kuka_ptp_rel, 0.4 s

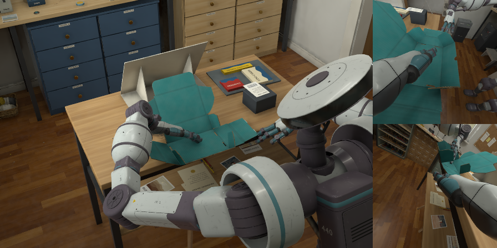R joints 51 63 -37 96 105 -60 -64, 637 -357 811, 4 13 -99, 29 95 13, 35, tips 73 128 92, 38 177 119, 7 189 125. L joints 78 31 -50 76 95 -93 -19, 699 111 890, -60 -3 -80, -33 92 21, 35, tips 73 -128 92, 38 -177 119, 7 -189 126. Torso joints 463. Base. Camera -510 655 2101, 71 -34 -62, -45 -89 -2

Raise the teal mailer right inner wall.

R: PTP_REL {A1 5.95, A2 1.94, A3 -0.79, A4 6.58, A5 -3.25, A6 -3.78, A7 10.47}
R: GRIP(34.6)
R: SET_middle({middle_x 0.0, middle_y -1.2, middle_z 2.2})
L: PTP_REL {A1 0.00, A2 -0.10, A3 -0.03, A4 -0.25, A5 -0.01, A6 0.01, A7 -0.15}
L: GRIP(20.2)
